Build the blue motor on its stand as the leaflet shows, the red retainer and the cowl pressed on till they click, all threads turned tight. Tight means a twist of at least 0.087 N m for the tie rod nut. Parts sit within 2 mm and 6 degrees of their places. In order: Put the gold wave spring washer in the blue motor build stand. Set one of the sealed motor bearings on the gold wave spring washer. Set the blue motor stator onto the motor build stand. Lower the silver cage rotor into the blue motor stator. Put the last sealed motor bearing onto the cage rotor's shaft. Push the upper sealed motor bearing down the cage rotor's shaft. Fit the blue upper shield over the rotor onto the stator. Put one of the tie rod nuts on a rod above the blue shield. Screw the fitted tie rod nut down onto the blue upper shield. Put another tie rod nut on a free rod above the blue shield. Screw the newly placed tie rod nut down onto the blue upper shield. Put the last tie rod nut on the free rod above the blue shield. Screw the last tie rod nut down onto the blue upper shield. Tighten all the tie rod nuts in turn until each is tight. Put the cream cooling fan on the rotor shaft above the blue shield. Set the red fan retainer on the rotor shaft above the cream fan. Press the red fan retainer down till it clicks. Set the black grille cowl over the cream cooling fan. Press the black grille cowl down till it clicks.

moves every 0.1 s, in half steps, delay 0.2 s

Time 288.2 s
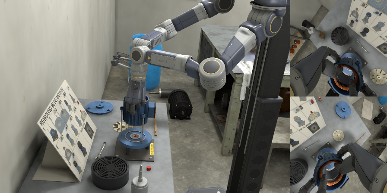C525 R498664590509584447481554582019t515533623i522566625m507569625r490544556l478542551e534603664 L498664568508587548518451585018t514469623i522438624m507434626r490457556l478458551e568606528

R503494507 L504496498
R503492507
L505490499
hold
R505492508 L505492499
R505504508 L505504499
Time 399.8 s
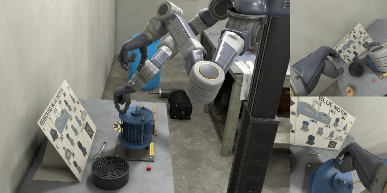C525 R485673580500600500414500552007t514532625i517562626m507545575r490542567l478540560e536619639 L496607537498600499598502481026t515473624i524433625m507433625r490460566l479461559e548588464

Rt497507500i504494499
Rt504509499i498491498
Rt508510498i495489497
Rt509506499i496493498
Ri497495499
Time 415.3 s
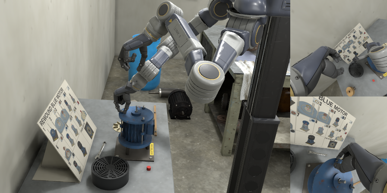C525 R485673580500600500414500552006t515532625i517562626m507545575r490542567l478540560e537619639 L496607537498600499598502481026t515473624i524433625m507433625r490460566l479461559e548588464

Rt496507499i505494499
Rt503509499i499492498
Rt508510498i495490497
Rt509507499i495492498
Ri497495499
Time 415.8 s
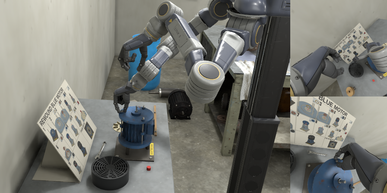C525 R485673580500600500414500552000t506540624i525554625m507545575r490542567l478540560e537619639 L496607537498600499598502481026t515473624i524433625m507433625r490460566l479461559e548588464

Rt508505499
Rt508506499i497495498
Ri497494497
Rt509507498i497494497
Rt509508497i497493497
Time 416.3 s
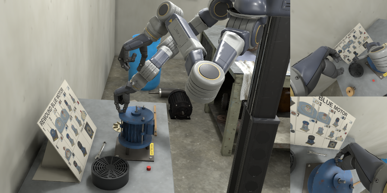C525 R485673580500600500414500552000t509539625i521554626m507545575r490542567l478540560e537619639 L496607537498600499598502481026t515473624i524433625m507433625r490460566l479461559e548588464

hold
Rt508510497
Rt503500499i498502500
Rt502498499i498504500
Rt502495500i499506500
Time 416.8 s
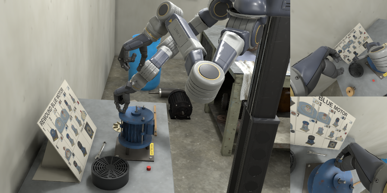C525 R485673580500600500414500552000t515536625i517556626m507545575r490542567l478540560e537619639 L496607537498600499598502481026t515473624i524433625m507433625r490460566l479461559e548588464

Rt500496500i500504500
Rt495498500i505502500
Rt490502500i509498500
Rt489505500i510495500
Rt493506500i507494500
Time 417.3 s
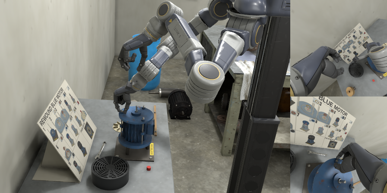C525 R485673580500600500414500552006t515532625i517562626m507545575r490542567l478540560e537619639 L496607537498600499598502481026t515473624i524433625m507433625r490460566l479461559e548588464

Rt500508500i501493499
Rt506510499i496491498
Rt508510498i494490497
Rt508506499i496494498
Rt508505499i497495498
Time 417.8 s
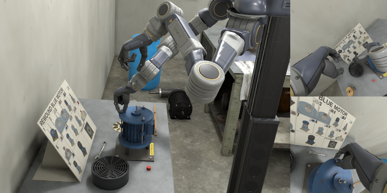C525 R485673580500600500414500552000t507540625i524553625m507545575r490542567l478540560e537619639 L496607537498600499598502481026t515473624i524433625m507433625r490460566l479461559e548588464

Rt509505499
Rt509506498i498495498
Ri497494497
Rt509508497
Rt508509497i497493497
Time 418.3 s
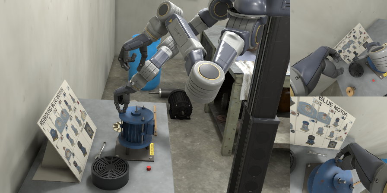C525 R485673580500600500414500552000t510538625i521555626m507545575r490542567l478540560e537619639 L496607537498600499598502481026t515473624i524433625m507433625r490460566l479461559e548588464

hold
Rt506510497
Rt503499500i499502501
Rt502496499i499505500
Rt501495500i499505500
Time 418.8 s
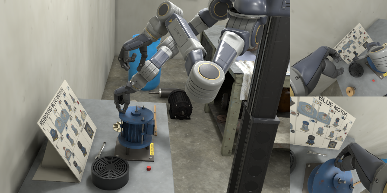C525 R485673580500600500414500552000t515536625i517556625m507545575r490542567l478540560e537619639 L496607537498600499598502481026t515473624i524433625m507433625r490460566l479461559e548588464

Rt497497500i502504500
Rt492500500i507501500
Rt489504500i510497500
Rt490506500i509495500
Rt497507500i504493500
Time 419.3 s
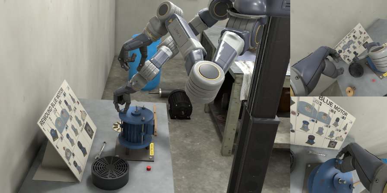C525 R485673580500600500414500552006t511532625i520561626m507545575r490542567l478540560e537619639 L496607537498600499598502481026t515473624i524433625m507433625r490460566l479461559e548588464

Rt504509499i498491498
Rt509510498i495489497
Rt509506499i495493498
hold
Rt508505499i497495498
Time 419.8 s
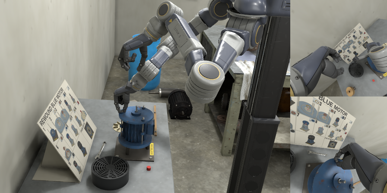C525 R485673580500600500414500552000t507540625i524553625m507545575r490542567l478540560e537619639 L496607537498600499598502481026t515473624i524433625m507433625r490460566l479461559e548588464

Rt508506498
Rt508507498i497494497
Rt509508497i497494497
Ri497493497
Rt509509497i498493497
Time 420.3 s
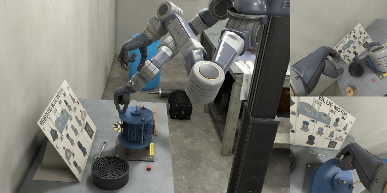C525 R485673579500600500414500552000t510538625i520555626m507545575r490542567l478540560e537619639 L496607537498600499598502481026t515473624i524433625m507433625r490460566l479461559e548588464

Rt507510497
Rt503500500i498502500
Rt502497500i499504500
Rt502495500i499505500
Rt499496500i501504500
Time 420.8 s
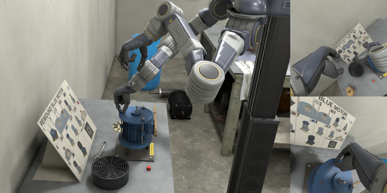C525 R485673580500600500414500552000t515536625i517557626m507545575r490542567l478540560e537619639 L496607537498600499598502481026t515473624i524433625m507433625r490460566l479461559e548588464

Rt493499500i505502500
Rt489503500i509498500
Rt489505500i510495500
Rt495506500i506494500
Rt502508499i500492499
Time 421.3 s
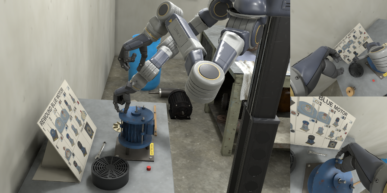C525 R485673580500600500414500552004t508533625i523561626m507545575r490542567l478540560e537619639 L496607537498600499598502481026t515473624i524433625m507433625r490460566l479461559e548588464

Rt507510499i495490498
Rt508510498i495490497
Rt508505499i496495498
Rt508505499
Rt509505499
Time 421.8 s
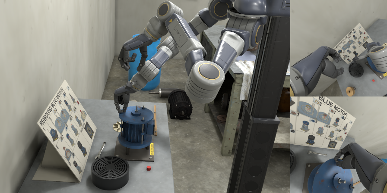C525 R485673579500600500414500552000t507540625i523553625m507545575r490542567l478540560e537619639 L496607537498600499598502481026t515473624i524433625m507433625r490460566l479461559e548588464

Rt508507498i497494498
Rt509507497i497494497
Rt509508497i497493497
Ri498493497
Rt507510497i499492497
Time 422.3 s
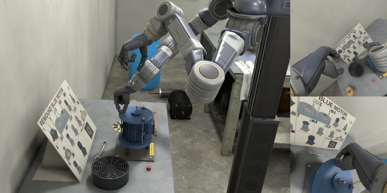C525 R485673579500600500414500552000t511537625i519555626m507545575r490542567l478540560e537619639 L496607537498600499598502481026t515473624i524433625m507433625r490460566l479461559e548588464

hold
Rt503498500i499503500
Rt502495500i499506500
Rt500495500
Rt496497500i503503500
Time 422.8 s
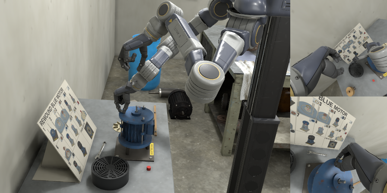C525 R485673580500600500414500552001t516535625i516558626m507545575r490542567l478540560e537619639 L496607537498600499598502481026t515473624i524433625m507433625r490460566l479461559e548588464

Rt491501500i508499500
Rt489505500i510496500
Rt492506500i508494500
Rt498507499i502493499
Rt505509499i497491498
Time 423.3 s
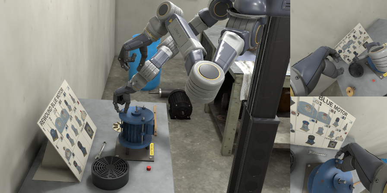C525 R485673580500600500414500552003t506534625i525559626m507545575r490542567l478540560e537619639 L496607537498600499598502481026t515473624i524433625m507433625r490460566l479461559e548588464

Rt508510498i495490497
Rt508506500i496494499
Rt508505499
hold
Rt508506498
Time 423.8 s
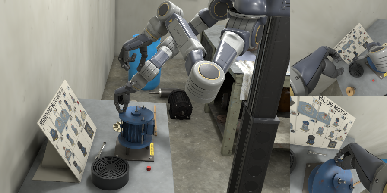C525 R485673579500600500414500552000t507540625i523553626m507545575r490542567l478540560e537619639 L496607537498600499598502481026t515473624i524433625m507433625r490460566l479461559e548588464

Ri498494497
Rt508507498i497494497
hold
hold
Ri498493497
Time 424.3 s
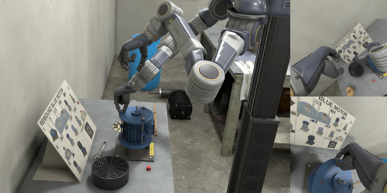C525 R485673580500600500414500552000t510538625i521555626m507545575r490542567l478540560e537619639 L496607537498600499598502481026t515473624i524433625m507433625r490460566l479461559e548588465

Rt501499500i499502500
Rt500496500i501505500
Rt499496500i502505500
Rt498497500i503503500
Rt495500500i504500500
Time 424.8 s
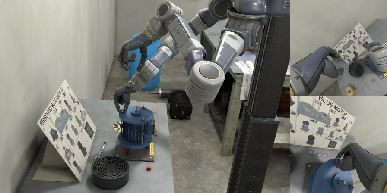C525 R485673580500600500414500552002t511535625i519558626m507545575r490542567l478540560e537619639 L496607537498600499598502481026t515473624i524433625m507433625r490460566l479461559e548588464

Rt494503500i506497500
Rt494504500i505496500
Rt498506499i502495499
Rt504508499i498493499
Rt508510499i495490498
